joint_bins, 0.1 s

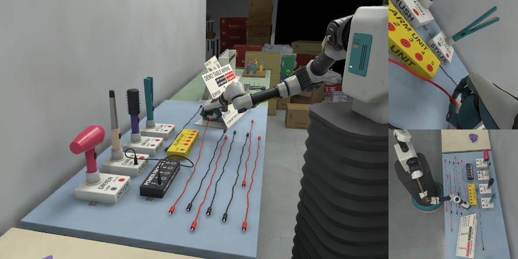R joints -15 53 84 3 -43 44, 372 -649 869, -4 -40 -92, 89 -43 15, 2, tips 17 34 107, 18 57 108, 6 45 62, -10 42 56, -22 42 51. Torso joints 415. Base. Camera 628 855 1379, -11 -93 -34, -99 12 0

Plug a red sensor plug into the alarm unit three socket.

123 134 134 128 127 150 0 128 128 128 128 128 128 128 128 128 128 128 128 128 128 128 128 128 128 128
